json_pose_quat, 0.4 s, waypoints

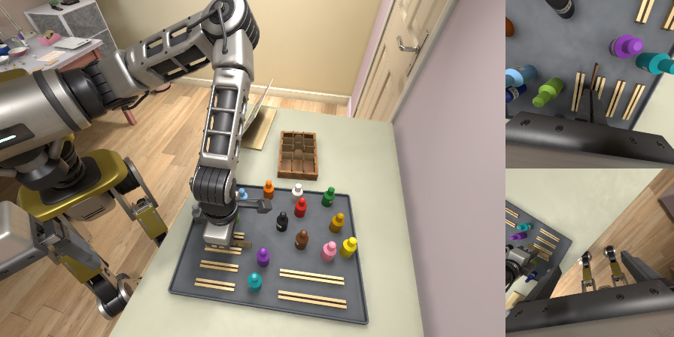R 403 16 267, 0 0 -100, 0 -100 0, 110. L 391 268 43, -1 0 -100, 67 -74 0, 2. Base. Camera 623 184 560, -54 38 -75, 62 79 -4
{"right": {"position": [0.403, 0.016, 0.267], "rotation": [0.000, -1.000, 0.000, 0.000], "gripper": 0.110}, "left": {"position": [0.391, 0.268, 0.043], "rotation": [0.002, -0.934, -0.357, 0.002], "gripper": 0.002}, "base": [0.000, 0.000, 0.000]}

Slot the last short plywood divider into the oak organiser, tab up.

{"left": {"position": [0.391, 0.268, 0.065], "gripper": 0.000}}
